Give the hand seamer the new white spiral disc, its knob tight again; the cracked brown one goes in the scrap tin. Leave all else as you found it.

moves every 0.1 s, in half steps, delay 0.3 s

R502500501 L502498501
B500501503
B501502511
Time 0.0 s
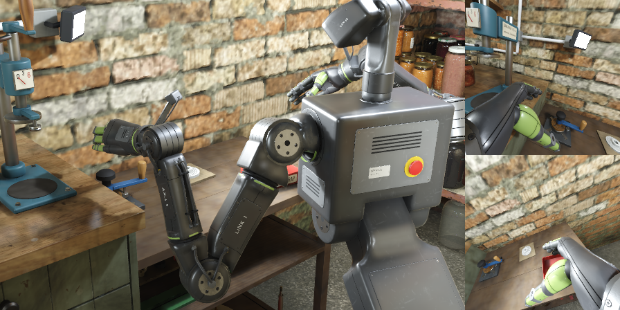C522 R547617645424558470474515595096t515488623i521606624m504606625r487607622l472604602e652630645 L439620563493558581594531485096t515512623i521394624m504394625r487393622l472396602e486672504

R500498500 B503504522
B505506532
B505508542
B506509551
B507511559
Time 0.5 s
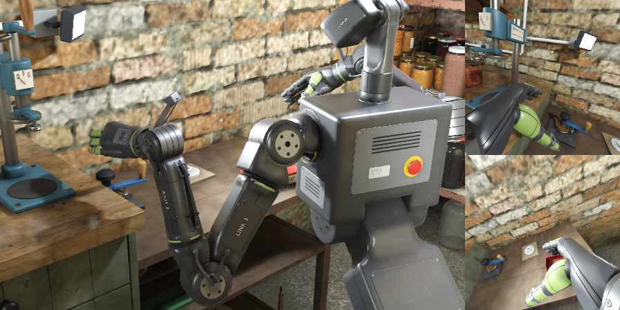C522 R541616644426558467470515594096t515488623i521606624m504606625r487607622l472604602e648630647 L437620557490558581594531489096t515512623i521394624m504394625r487393622l472396602e487672501

B508512566
B509513572
B509514575
B509515577
B509515579
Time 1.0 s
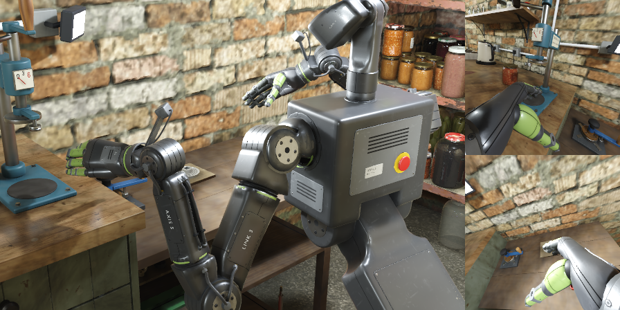C522 R514617634434558452450515585096t515488623i521606624m504606625r487607622l472604602e619630660 L430620528473558576594531510096t515512623i521394624m504394625r487393622l472396602e491672485

B509515579
B509514576
B509514572
B508512567
B507511561
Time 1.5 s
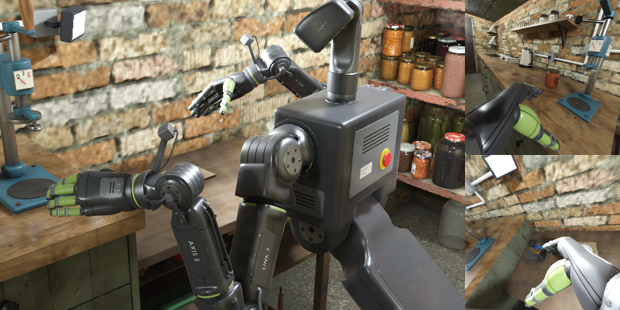C522 R481617613452558435428515567096t515488623i521606624m504606625r487607622l472604602e575630669 L432620486451558565587531537096t515512623i521394624m504394625r487393622l472396602e503672463

B506510553
B506509545
B505507536
B503504525
B501502514
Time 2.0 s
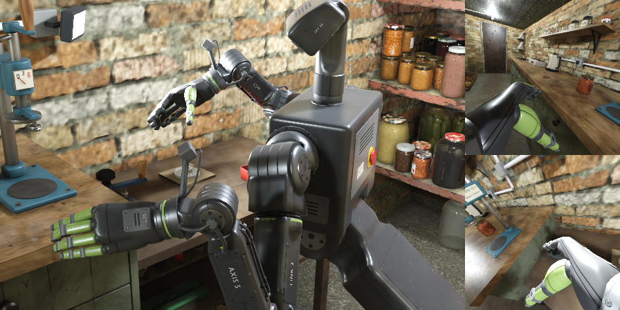C522 R460617589468558425414515549096t515488623i521606624m504606625r487607622l472604602e537630665 L443620455438558552576531556096t515512623i521394624m504394625r487393622l472396602e517672449

hold
hold
hold
hold
hold
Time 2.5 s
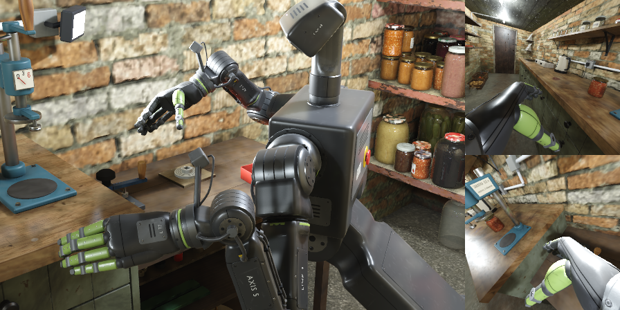C522 R456616582473558423411515543096t515488623i521606624m504606625r487607622l472604602e524630662 L447620447434558548573531561096t515512623i521394624m504394625r487393622l472396602e523672444

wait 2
R500494502 L500492502
R500482502e500482500 L500480502e500482500
R500466502e502466500 L500466502e502466504
R500454502e500456500 L500454502e500456502
R500448502e496450500 L500446502e496450492
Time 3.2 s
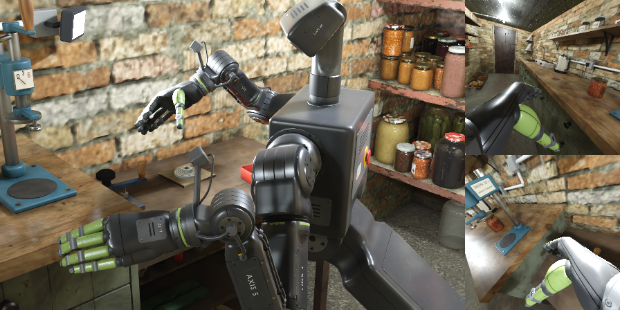C522 R456616582473558423411515543096t515488623i521606624m504606625r487607622l472604602e524630662 L447619447434558548573531561096t515512623i521394624m504394625r487393622l472396602e522672444

R500448502e496452500 L500446502e496450490
R500456502e498458500 L500454502e498456498
R500456502e500458500 L502456502e500458500
R500458502e500458500 L502458502e500460502
R502460502e502460500 L500460502e502462502
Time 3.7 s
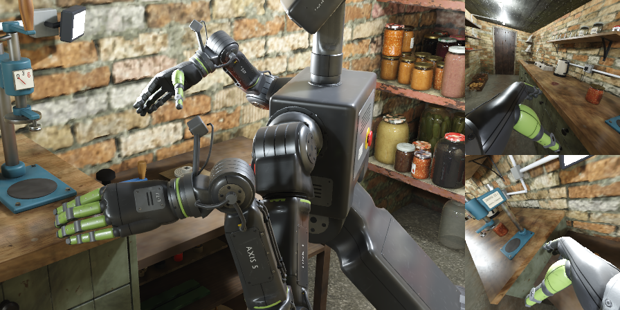C522 R456603582473558423411515543096t515488623i521606624m504606625r487607622l472604602e524618662 L447606447435558548573531561096t515512623i521394624m504394625r487393622l472396602e522660443

R502462502e502462500 L500460502e502462502
R500458502e500460500 L500456502e500460500
R500458502e500460500 L502458502e500460502
R500466502e504464500 L502466502e504466510
R502482502e506478502 L502480502e508480512
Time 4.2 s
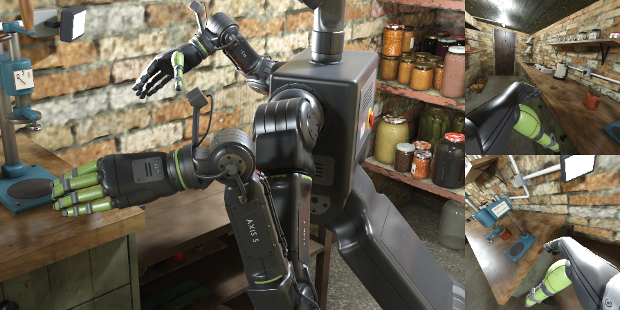C522 R456592582473558423411515543096t515488623i521606624m504606625r487607622l472604602e524607662 L447595447434558548573531561096t515512623i521394624m504394625r487393622l472396602e522649443

hold
hold
hold
L500496500
hold
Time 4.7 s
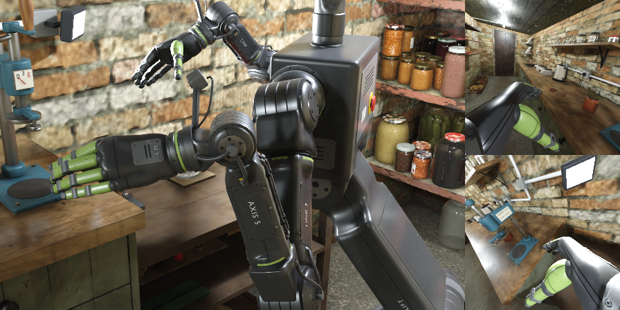C522 R456586582473558423411515543096t515488623i521606624m504606625r487607622l472604602e525599662 L447589447434558548573531561096t515512623i521394624m504394625r487393622l472396602e523641445

Lm500501500
Li498500500m500515500r500508501l500501501
Li496500500m500547485r500538496l502520507
Li495500500m501555465r502563471l505552498
Lm502541453r502553450l507562471
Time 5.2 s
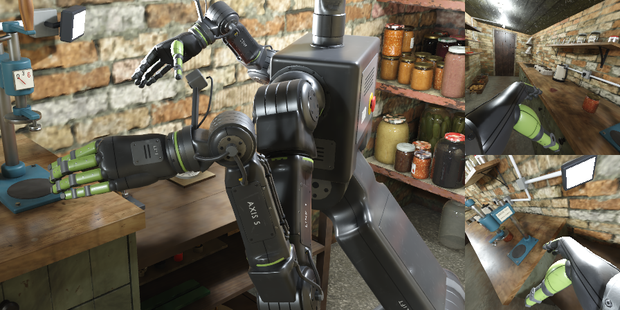C522 R456586582473558423411515543096t515488623i521606624m504606625r487607622l472604602e525599662 L447589447434558548573531561096t515512623i521394624m504395625r487393622l472396602e523641444

Li498500500m502517465r502526452l505541452
Lr501504473l502513464
Lm501501495l500500483
hold
Rm500499500 Lm500500499r500500499l500499497
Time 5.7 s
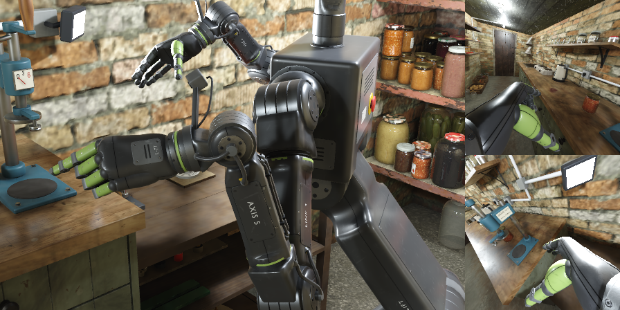C522 R456586582473558423411515543096t515488623i521606624m504606625r487607622l472604602e525599662 L447589447434558548573531561071t515512623i516395624m506456577r489460571l479463570e523641444

Ri498500500m500485500r500492501l500499501 Ll501500498
Ri496500500m500453485r500462496l502480507 Ll501499499
Ri495500500m501445465r502437471l505448498
Rm502459453r502447450l507438471
Ri498500500m502483465r502474452l505459452
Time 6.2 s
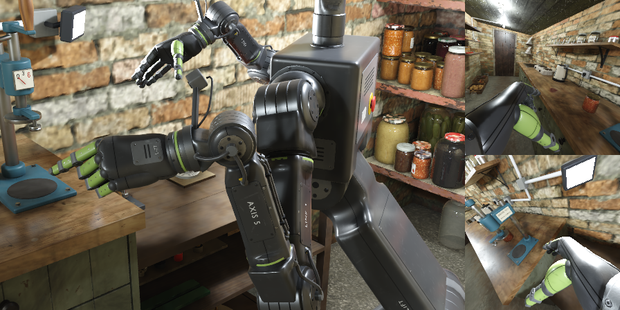C522 R456586582473558423411515543096t515488623i520606624m504596625r487601622l472603603e525599662 L447589447434558548573531561072t515512623i515394624m506456574r490460566l479461560e523641444

Rm501495483r501496473l502487464
Rl500500483
Rr500501497
Rm500500499r500500499l500501497 E492500
Rl501500498 E469502
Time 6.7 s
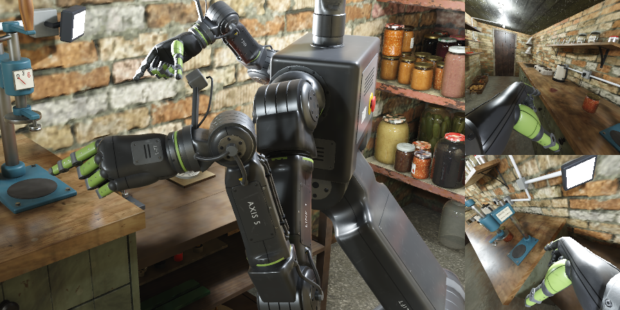C522 R456586582473558423411515543072t515488623i516605624m506544575r490540568l478538564e525599662 L447589447434558548573531561072t515512623i515394624m506456574r490460566l479461560e523641444

Rl501501499 E436504
E404506
E382507
E375508
E385507
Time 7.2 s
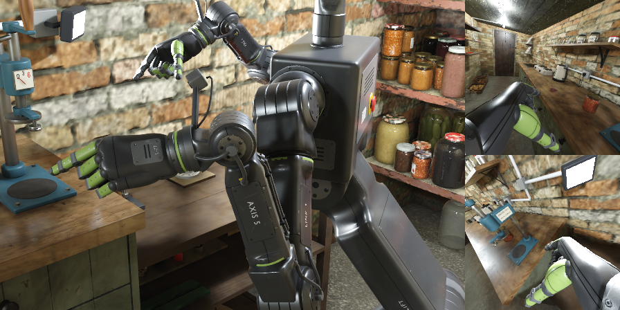C522 R456586582473558423411515543072t515488623i515605624m506544574r490540566l479539560e525599662 L447589447434558548573531561072t515512623i515394624m506456574r490460566l479461560e523641444

E411505
E447503
hold
hold
hold
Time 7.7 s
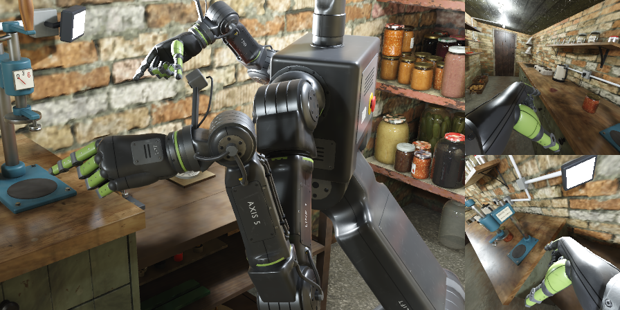C522 R456586582473558423411515543072t515488623i515605624m506544574r490540566l479539560e525599662 L447589447434558548573531561072t515512623i515394624m506456574r490460566l479461560e523641444

hold
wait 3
L500498506500502500500
L496494513499506501500
L489490523497510503500
L485488533499514504500e475498501
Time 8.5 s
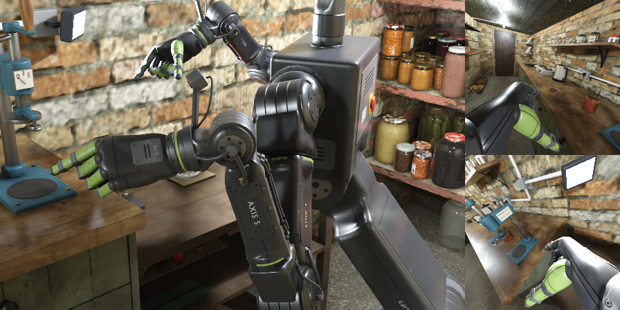C522 R456586582473558423411515543072t515488623i515605624m506544574r490540566l479539560e525599662 L447589447435558548573531561072t515512623i515394624m506456574r490460566l479461560e523641444

L481484543497518506500e465498502
L478480554496524507500e460494498
L477476564494530506500e456490494
L480474573493532507500e449488495
L483470581490536510500e445484497
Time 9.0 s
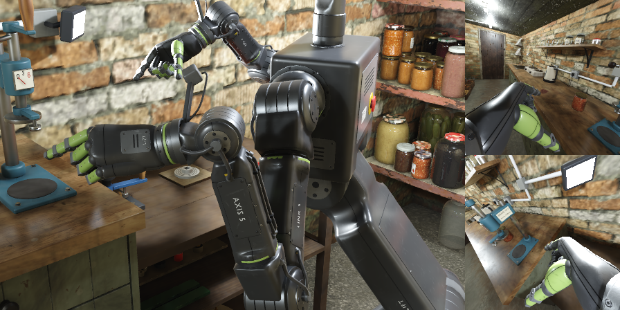C522 R456586582473558423411515543072t515488623i515605624m506544574r490540566l479539560e525599662 L443587456439557555579535551072t515512623i515394624m506456574r490460566l479461560e518641444

L485468588489538512500e442480497
L491466594487540510500e441474496
L499466596486542512500e438470496
L508466596483544512500e438464496
L515470597480544512500e439458494
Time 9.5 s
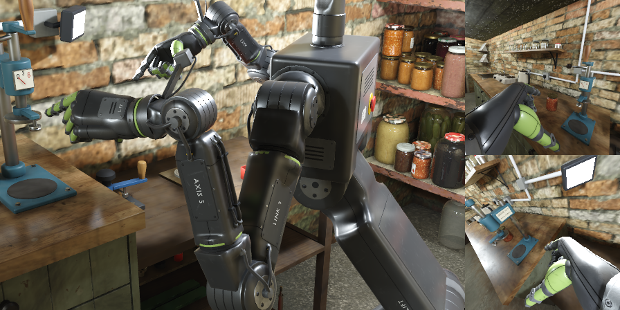C522 R456586582473558423411515543072t515488623i515605624m506544574r490540566l479539560e525599662 L438580478456559568588544519072t515512623i515394624m506456574r490460566l479461560e504637443

L523474594478544512500e440452493
L529480589476544510500e445448491
L533486581475542509500e450444491
L537492574475540509500e456440491
L538500564473536508500e463438489
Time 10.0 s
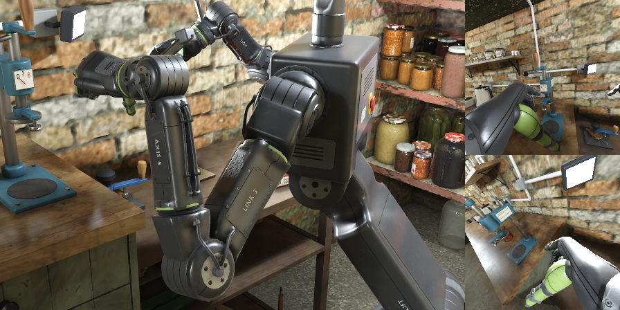C522 R456586582473558423411515543072t515488623i515605624m506544574r490540566l479539560e525599662 L442573504478569569582551475072t515512623i515394624m506456574r490460566l479461560e487626441

L538506553470534505500e469436486
L536510543472530503500e477434486
L535516533473526499500e486438483
L530520523474524498500e493440485
L526520514476520496500e500440483
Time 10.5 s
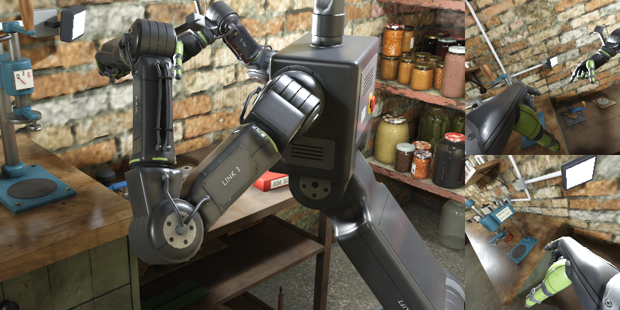C522 R456586582473558423411515543072t515488623i515605624m506544574r490540566l479539560e525599662 L451574521496585553564543436072t515512623i515394624m506456574r490460566l479461560e476609437

L521520504477516495500e508446477
L520520497479512493500e512448479
L517520491481508490500e515454481
L514518488484506490500e519460480
L511518486487504490500e524466478
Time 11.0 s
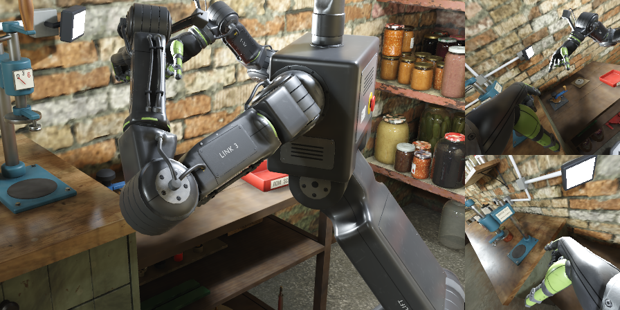C522 R456586582473558423411515543072t515488623i515606624m506544574r490540566l479539560e525599662 L458581524508594532552523418072t515512623i515394624m506456574r490460566l479461560e474592432

L510514484490502490500e524470481
L508512483493500490500e525474483
Re500498500 L508510483494500489500e527480484
L508510483496498490500e524486487
L507508484497498492500e522490488
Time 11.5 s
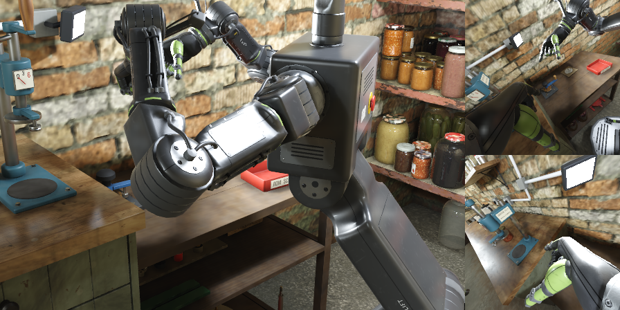C522 R456586582473558423411515543072t515488623i515605624m506544574r490540566l479539560e525599662 L461586519518596520550508414072t515512623i515394624m506456574r490460566l479461560e480581427

L507506487498498493500e520492488
L504504490498498493500e517494491
L505502491500498494500
L506500494501500496500
L504500496500500497500
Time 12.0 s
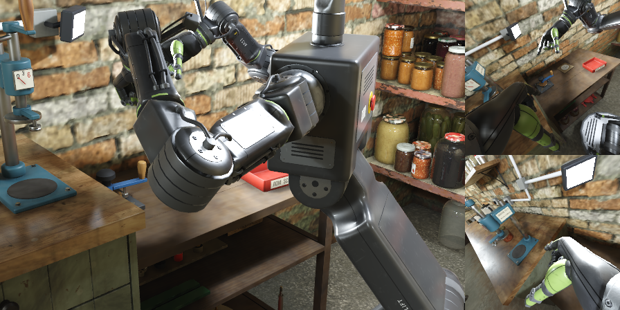C522 R456586582473558423411515543072t515488623i515605624m506544574r490540566l479539560e525599662 L462589515526595518552501415072t515512623i515394624m506456574r490460566l479461560e486577423

hold
hold
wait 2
L504498501
L506496503
hold
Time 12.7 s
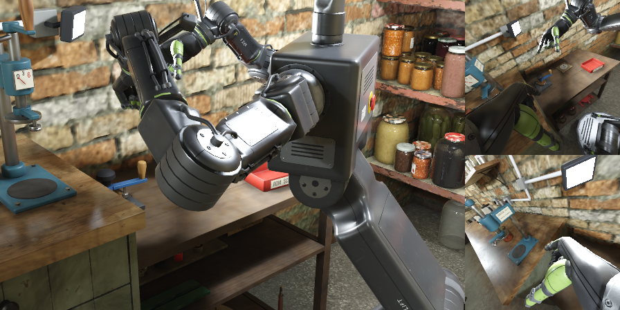C522 R456586582473558423411515543072t515488623i515606624m506544574r490540566l479539560e525599662 L463590513529594518553500415072t515512623i515394624m506456574r490460566l479461560e489576422

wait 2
R503498500
R504498496496500499500
R505496489490498496500
R508492477481494493500e499500499
R511490469474492489500e499498499 L503498500
R512486462464492485500e497502497
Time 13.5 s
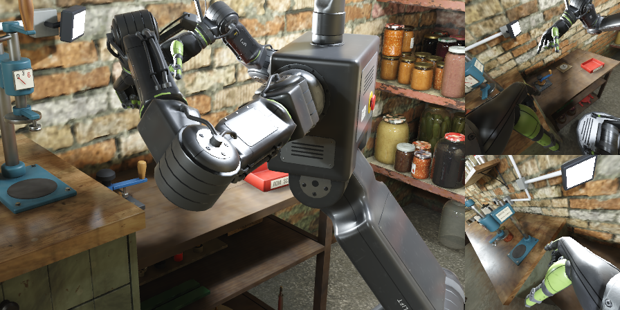C522 R456586582473557423411516543072t515488623i515606624m506544574r490540566l479539560e525599662 L463589514529594518553500415072t515512623i515394624m506456574r490460566l479461560e488576422

R516480454457492481500e496504496
R519472449449490476500e494504494
R520464447441490469500e493504493
R519456452436490463500e494506494
R517444456428490456500e494506494
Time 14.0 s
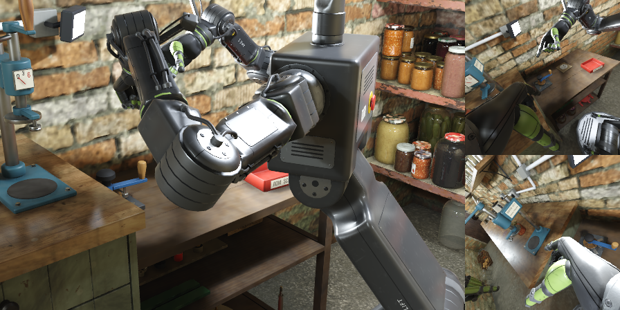C522 R458582572484536408412537530072t515488623i515606624m506544574r490540566l479539560e524600661 L463589513529594518553500415072t515512623i515394624m506456574r490460566l479461560e489576422

R513436463423490448500e493508493
R505428474418492441500e491508492
R494422489415492432500e491508492
R480422503411492425500e490510490
R465428519408492420500e490514487
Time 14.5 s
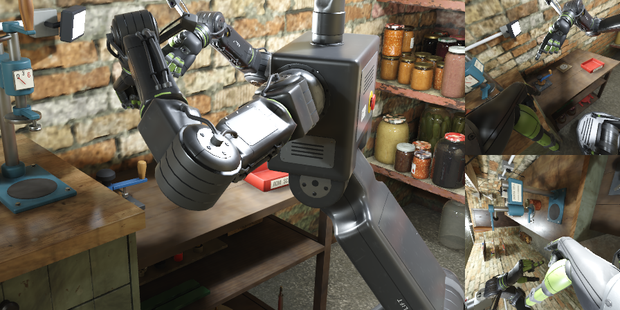C522 R463567559496477403434573485072t515488623i515606624m506544574r490540566l479539560e522601660 L463589513529594518553500415072t515512623i515394624m506456574r490460566l479461560e489576422

R447440535405490414500e491512489
R429456548402490409500e491510489
R416478558402492403500
R408504564400494402500
R402534567400496402500
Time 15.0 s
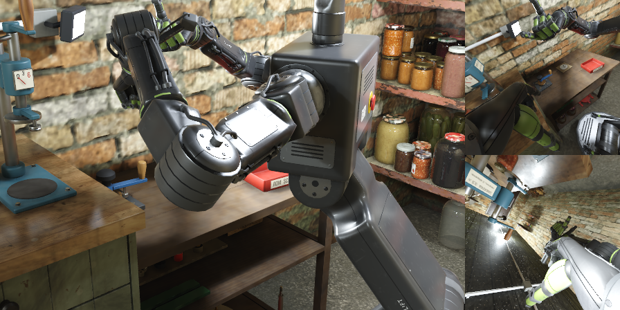C522 R453546563462424448492559420072t515488623i515606624m506544574r490540566l479539560e519603657 L463589513529594518553500415072t515512623i515394624m506456574r490460566l479461560e489576422

R402562564399498400500
R408592561400502399500
R422616555405510403500e491510489
R439632549412518407500e491504492
R457640545420526415500e491502492
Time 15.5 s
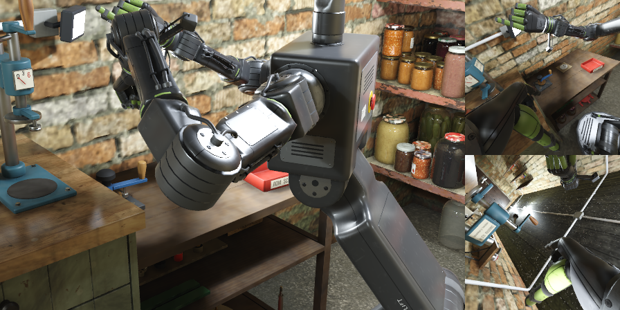C522 R425552582405470503509462408072t515488623i515606624m506544574r490540566l479539560e516606653 L463589513529594518553500415072t515512623i515394624m506456574r490460566l479461560e489576422

R478640543432534424500e493500493
R497638541443538429500e494500494
R511630541452542434500e493498496
R523620539459544441500e493498496
R533608538466546448500e493498496
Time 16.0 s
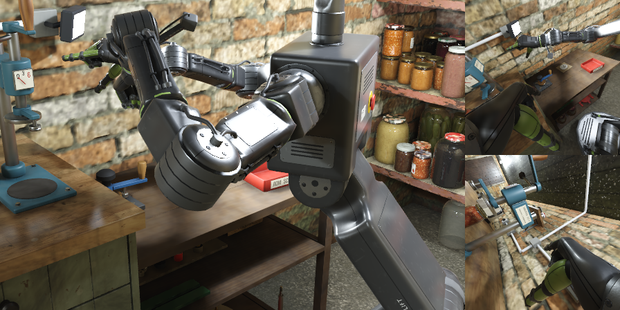C522 R409592595418557509444425465072t515488623i515606624m506544574r490540566l479539560e514607651 L463589513529594518553500415072t515512623i515394624m506456574r490460566l479461560e489576422

R540596533474544452500e494498494
R546586530478542457500e494498494
R547574529482540461500e494500494
R546562525488538466500e493498496
R544548520491532472500e493496496
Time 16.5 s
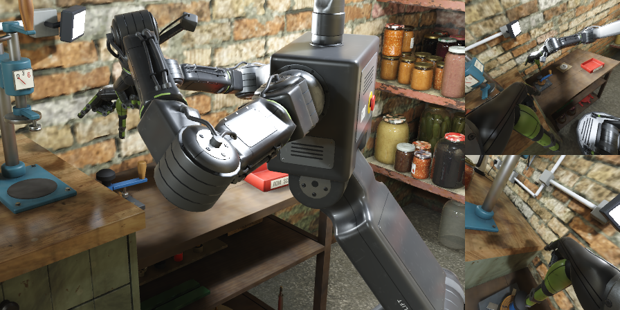C522 R417626605462593505409462519072t515488623i515606624m506544574r490540566l479539560e513608650 L463589513529594518553500415072t515512623i515394624m506456574r490460566l479461560e489576422

R539536518494528477500e496498496
R533530515497524480500e496500496
R526522511498518484500e496500496
R519512507498510490500e499500499
R511504505
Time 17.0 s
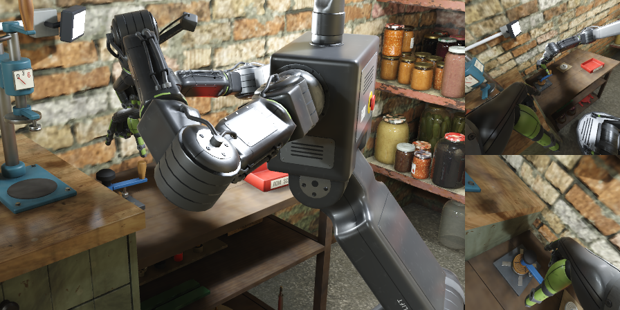C522 R430643611492600501415493552072t515488623i515606624m506544574r490540566l479539560e512607649 L463589513529594518553500415072t515512623i515394624m506456574r490460566l479461560e489576422

R506500503501502499500
hold
hold
hold
hold
